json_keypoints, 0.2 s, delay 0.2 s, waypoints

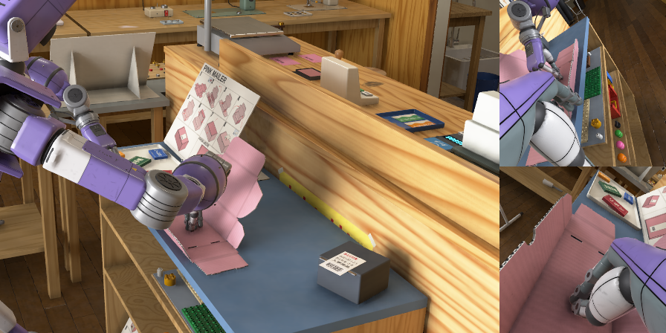R 492 -22 816, -3 0 -100, 6 100 0, 0, tips 16 41 123, 23 48 125, 4 48 124, -12 51 122. L 333 243 881, 4 -9 -99, -33 94 -10, 96, tips 15 12 123, 21 -106 124, 4 -107 125, -13 -107 121. Base. Camera -124 -1613 1670, 41 83 -37, 90 -43 3
{"right": {"points": [496.6, -22.3, 936.2, 491.8, -32.1, 816.3, 493.0, -12.2, 816.3], "thumb": [15.7, 41.3, 123.1], "index": [22.5, 48.1, 124.8], "middle": [4.0, 47.8, 124.0], "ring": [-12.4, 51.2, 121.7]}, "left": {"points": [327.9, 253.9, 1000.0, 314.1, 297.1, 874.7, 351.9, 188.1, 886.6], "thumb": [15.4, 12.0, 123.1], "index": [21.4, -105.8, 124.2], "middle": [4.0, -106.5, 125.5], "ring": [-12.9, -107.0, 121.4]}, "base": [0.0, 0.0, 0.000]}

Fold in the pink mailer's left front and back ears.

{"right": {"points": [497.5, -24.1, 926.5, 492.7, -35.1, 806.6, 494.0, -13.6, 806.5], "thumb": [19.7, 76.3, 103.1], "index": [18.5, 28.1, 113.8], "middle": [5.0, 38.8, 119.0]}, "left": {"points": [336.4, 245.6, 996.7, 323.3, 291.4, 872.3, 355.5, 180.4, 882.1], "thumb": [15.5, 12.5, 123.0], "index": [21.5, -105.7, 124.3], "middle": [3.9, -106.8, 125.4], "ring": [-13.0, -106.7, 121.4]}, "base": [0.0, 0.4, 0.000]}
